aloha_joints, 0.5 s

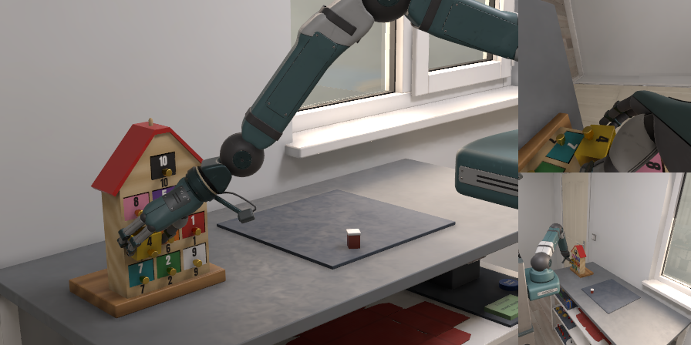R joints -54 59 85 -19 -56, 501 572 131, 67 8 -74, -9 100 3, 58, tips 15 9 125, 21 81 125, 4 82 125. Torso joints 789. Base. Camera -755 1270 638, 77 -58 -26, -61 -79 -3
[-0.941, 1.024, 1.490, -0.334, -0.972, 0.60, 0.015, 0.009, 0.125, 0.021, 0.081, 0.125, 0.004, 0.082, 0.125, 0.789, 0.000, 0.000, 0.000]

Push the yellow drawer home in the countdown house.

[-0.966, 0.994, 1.561, -0.375, -0.958, 0.61, 0.015, 0.010, 0.125, 0.021, 0.083, 0.125, 0.004, 0.083, 0.125, 0.789, 0.000, 0.000, 0.000]
